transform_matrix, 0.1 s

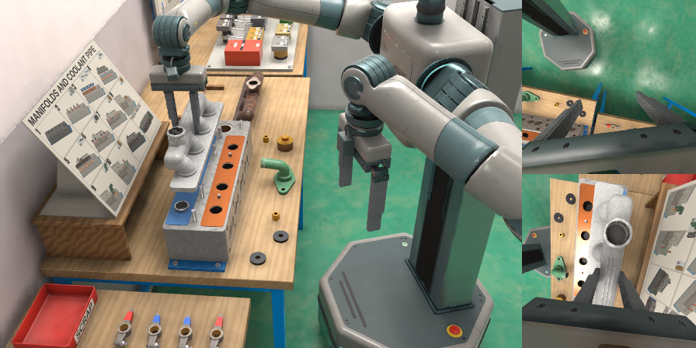R 659 -35 238, -1 -1 -100, 96 -29 -1, 44. L 354 402 289, 0 0 -100, -7 100 0, 128. Base. Camera 659 1167 970, -12 -79 -60, -98 18 -4
right matrix: 0.291 0.957 -0.011 0.659 0.957 -0.291 -0.008 -0.035 -0.011 -0.008 -1.000 0.238; gripper: 0.044
left matrix: -0.998 -0.070 -0.001 0.354 -0.070 0.998 0.003 0.402 0.001 0.003 -1.000 0.289; gripper: 0.128
base: 0.000 0.000 0.000

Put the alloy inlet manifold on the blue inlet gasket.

right matrix: 0.292 0.956 -0.002 0.684 0.956 -0.292 -0.004 -0.004 -0.004 -0.001 -1.000 0.221; gripper: 0.034
